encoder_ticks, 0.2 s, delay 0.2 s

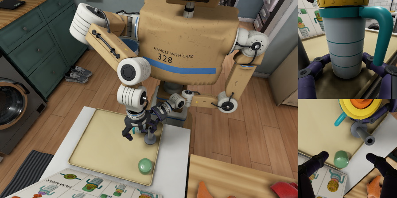R joints 122 4 -119 83 -60 31 50, 441 -88 146, 4 9 -99, -53 85 6, 73, tips 0 -45 146, 0 45 146. L joints 23 6 -95 95 48 -21 106, 345 -125 31, 72 -68 -13, -68 -73 0, 52, tips 0 33 145, 0 -36 147. Torso joints 444. Base. Camera 686 -4 722, -59 -13 -80, -24 97 1
3433,2094,697,2995,1360,2401,2616,73,0,-45,146,0,45,146,2315,2117,964,3124,2593,1809,3259,52,0,33,145,0,-36,147,444,0,0,2048

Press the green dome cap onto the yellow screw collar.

3355,1982,560,2734,1505,2487,2238,73,0,-45,146,0,45,146,2315,2118,963,3124,2593,1809,3260,38,0,11,139,0,-2,136,444,0,0,2048
